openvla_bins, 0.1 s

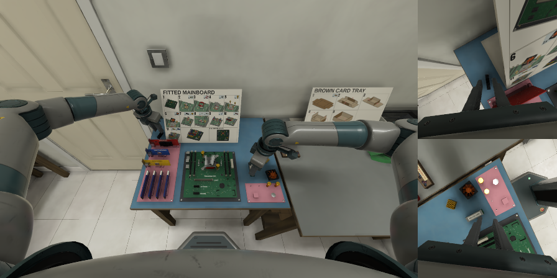R 203 138 681, -1 61 79, -60 63 -49, 32. L -295 -53 885, 7 44 89, 94 27 -21, 29. Base. Head 0 52. Camera 723, 0 -61 -79

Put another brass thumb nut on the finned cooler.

141 135 127 128 116 111 64 128 128 128 128 128 128 59 128 128 128 128 128
